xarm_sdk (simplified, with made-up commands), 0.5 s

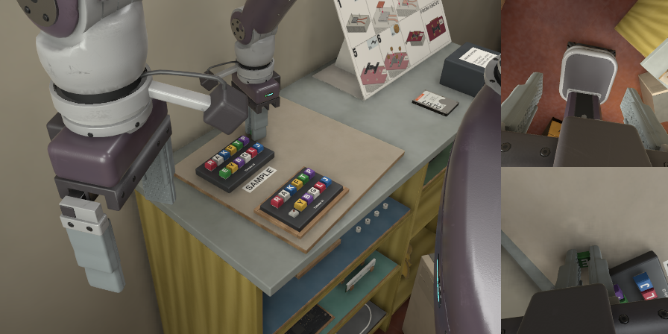R 466 -466 25, 0 0 -100, -74 68 0, 14. L 404 86 328, 0 0 -100, 0 -100 0, 94. Camera 203 377 686, 24 -72 -65, -96 -30 -2
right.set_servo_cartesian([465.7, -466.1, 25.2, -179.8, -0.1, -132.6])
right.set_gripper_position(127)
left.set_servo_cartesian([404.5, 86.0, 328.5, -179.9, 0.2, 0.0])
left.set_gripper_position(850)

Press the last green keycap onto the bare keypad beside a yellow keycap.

right.set_servo_cartesian([461.7, -470.1, 22.9, -179.8, -0.1, -132.6])
right.set_gripper_position(0)
left.set_servo_cartesian([404.5, 86.1, 328.4, -180.0, 0.2, 0.1])
